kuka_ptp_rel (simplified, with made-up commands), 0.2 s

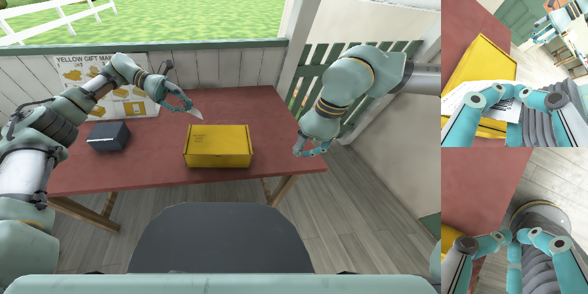R joints 117 54 -109 123 -107 101 34, 401 -256 148, 0 0 -100, -100 0 0, 8, tips 0 -12 147, 11 6 147, -11 6 147. L joints 83 36 -73 61 -67 105 -123, 555 111 217, -27 -88 -38, -28 -31 91, 0, tips 0 6 146, 6 -4 147, -7 -5 146. Torso joints 258. Base. Head 0 49. Camera 101 -1 512, 66 0 -75, 0 -100 0

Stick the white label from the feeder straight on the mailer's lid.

R: PTP_REL {A1 0.00, A2 0.08, A3 -0.03, A4 -0.01, A5 -0.01, A6 -0.02, A7 -0.08}
R: GRIP(7.9)
L: PTP_REL {A1 0.01, A2 -0.04, A3 0.00, A4 0.03, A5 -0.01, A6 -0.06, A7 0.08}
